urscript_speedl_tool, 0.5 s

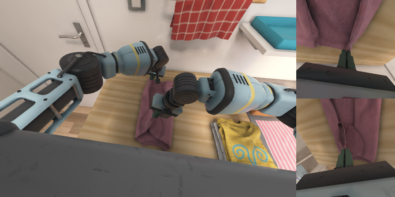R 34 430 212, -36 93 5, 92 36 -13, 2. L 25 477 496, -12 93 34, -98 -16 10, 3. Base. Head 8 55. Camera 532, 0 82 57, 100 0 0

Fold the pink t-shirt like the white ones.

speedl(in_tool([0.001, 0.108, 0.066, 0.13, 0.00, 0.00]), a=5) # right
rq_move(255) # right
speedl(in_tool([0.012, -0.060, 0.028, -0.14, -0.04, 0.02]), a=5) # left
rq_move(242) # left
set_base([0.000, 0.000, 0.000])
set_head([0.00, 0.00])
